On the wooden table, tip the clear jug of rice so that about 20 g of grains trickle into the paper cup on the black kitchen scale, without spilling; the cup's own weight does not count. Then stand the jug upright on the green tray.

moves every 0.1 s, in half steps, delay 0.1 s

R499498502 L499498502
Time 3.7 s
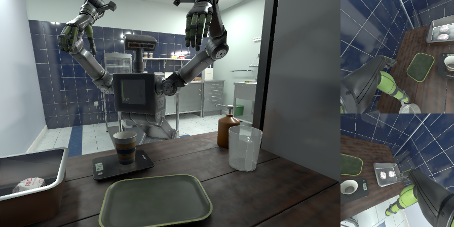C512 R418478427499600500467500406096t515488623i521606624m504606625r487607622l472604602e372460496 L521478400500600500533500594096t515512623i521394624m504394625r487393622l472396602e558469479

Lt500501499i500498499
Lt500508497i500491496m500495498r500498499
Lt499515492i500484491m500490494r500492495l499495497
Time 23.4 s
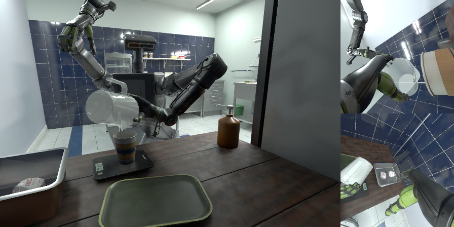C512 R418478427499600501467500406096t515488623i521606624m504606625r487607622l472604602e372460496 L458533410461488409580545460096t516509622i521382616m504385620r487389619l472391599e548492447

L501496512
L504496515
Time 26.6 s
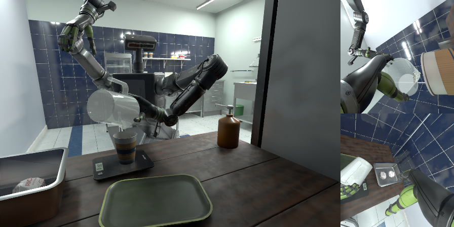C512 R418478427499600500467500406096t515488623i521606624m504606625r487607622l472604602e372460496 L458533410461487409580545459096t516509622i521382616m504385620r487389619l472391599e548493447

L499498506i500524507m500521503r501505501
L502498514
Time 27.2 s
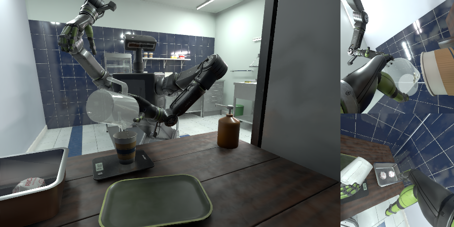C512 R418478427499600500467500406096t515488623i521606624m504606625r487607622l472604602e372460496 L458533410461487409580545459096t516510622i521382616m505385620r488389619l472391599e548493447

hold
hold
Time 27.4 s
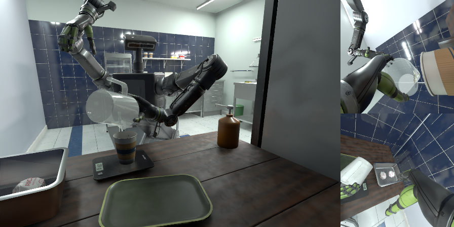C512 R418478427499600501467500406096t515488623i521606624m504606625r487607622l472604602e372460496 L458533410461487409580545459096t516510622i521383616m505385620r488389619l472391599e548493447

hold
hold
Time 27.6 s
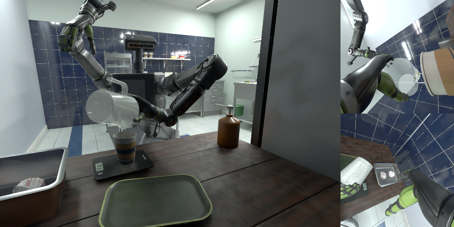C512 R418478427499600501467500406096t515488623i521606624m504606625r487607622l472604602e372460496 L458533410461487409580545459096t516510622i521383616m505385620r488389619l472391599e548493447

hold
hold
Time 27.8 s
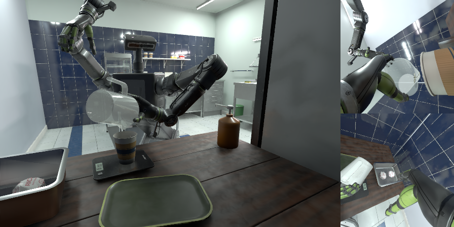C512 R418478427499600501467500406096t515488623i521606624m504606625r487607622l472604602e372460496 L458533410461487409580545459096t516510622i521383616m505385620r488389619l472391599e548493447

hold
hold
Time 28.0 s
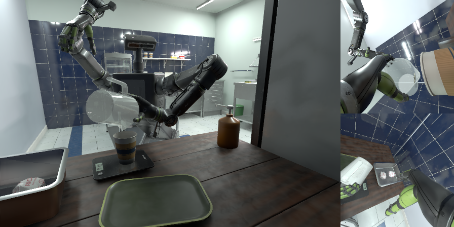C512 R418478427499600501467500406096t515488623i521606624m504606625r487607622l472604602e372460496 L458533410461487409580545459096t516510622i521383616m505385620r488389619l472391599e548493447

hold
hold
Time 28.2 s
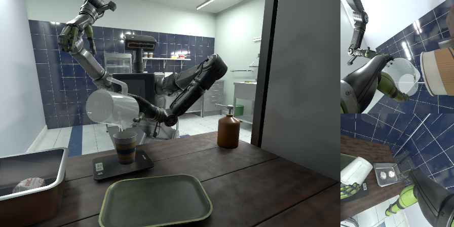C512 R418478427499600501467500406096t515488623i521606624m504606625r487607622l472604602e372460496 L458533410461487409580545459096t516510622i521383616m505385620r488389619l472391599e548493447

hold
hold
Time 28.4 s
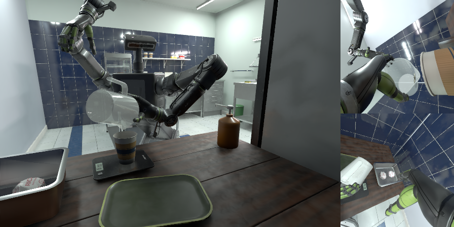C512 R418478427499600501467500406096t515488623i521606624m504606625r487607622l472604602e372460496 L458533410461487409580545459096t516510622i521383616m505385620r488389619l472391599e548493447

hold
hold
